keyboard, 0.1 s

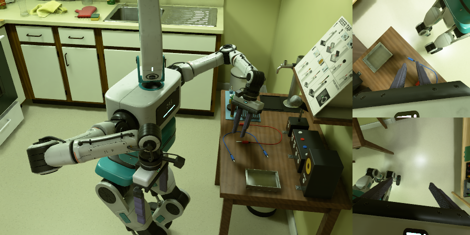R -65 803 690, 0 100 0, -44 0 -90, 128. L 288 897 1179, -20 96 -20, -73 -1 68, 33. Base. Camera 1035, 1 57 82, 100 -1 0

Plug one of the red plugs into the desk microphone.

L> d8 f11 w12 k1 e6 j2
